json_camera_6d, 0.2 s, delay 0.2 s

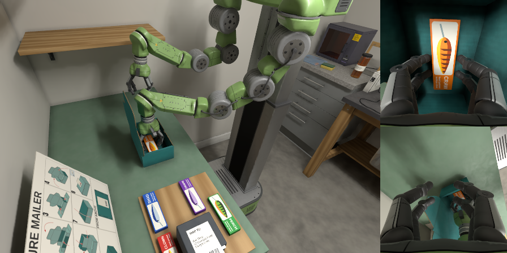R -252 -175 1020, -16 80 58, 98 17 5, 40, tips 18 -28 147, 18 28 147, -18 28 146, -18 -28 146. L -194 85 999, -5 77 63, -89 25 -37, 51, tips 19 33 146, 18 -33 146, -18 -33 146, -18 33 146. Base. Camera 1550, 4 -77 -64
{"right": {"position": [-0.252, -0.175, 1.020], "rotation": [0.061, -0.578, 0.814, 0.985, 0.169, 0.046], "gripper": 0.040, "thumb": [0.018, -0.028, 0.147], "index": [0.018, 0.028, 0.147], "middle": [-0.018, 0.028, 0.146], "ring": [-0.018, -0.028, 0.146]}, "left": {"position": [-0.194, 0.085, 0.999], "rotation": [0.444, 0.582, -0.681, -0.895, 0.250, -0.370], "gripper": 0.051, "thumb": [0.019, 0.033, 0.146], "index": [0.018, -0.033, 0.146], "middle": [-0.018, -0.033, 0.146], "ring": [-0.018, 0.033, 0.146]}, "base": [0.000, 0.000, 0.000]}

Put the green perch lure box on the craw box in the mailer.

{"right": {"position": [-0.252, -0.175, 1.020], "rotation": [0.061, -0.578, 0.814, 0.984, 0.169, 0.046], "gripper": 0.040, "thumb": [0.018, -0.028, 0.147], "index": [0.018, 0.028, 0.146], "middle": [-0.018, 0.028, 0.146], "ring": [-0.018, -0.027, 0.146]}, "left": {"position": [-0.192, 0.057, 0.975], "rotation": [0.444, 0.582, -0.681, -0.895, 0.250, -0.370], "gripper": 0.052, "thumb": [0.019, 0.033, 0.146], "index": [0.018, -0.033, 0.146], "middle": [-0.018, -0.034, 0.146], "ring": [-0.018, 0.034, 0.146]}, "base": [0.000, 0.000, 0.000]}
